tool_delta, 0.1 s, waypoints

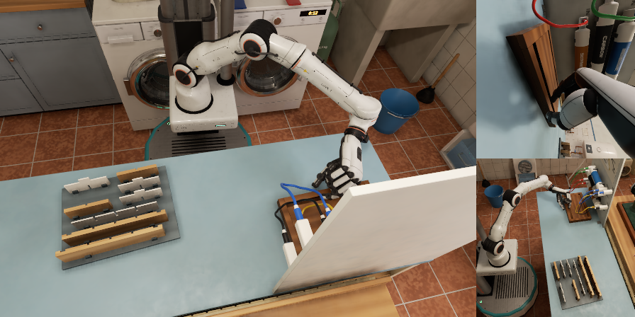R 317 889 470, -69 66 -29, 25 -17 -95, 11, tips 22 43 177, 30 89 178, 1 62 105, -15 57 94, -30 56 85. Camera 1733, 4 84 55, 100 -5 0

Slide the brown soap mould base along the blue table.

R499496500500500500501t500500500i496502501m500500501r500500500l500500500
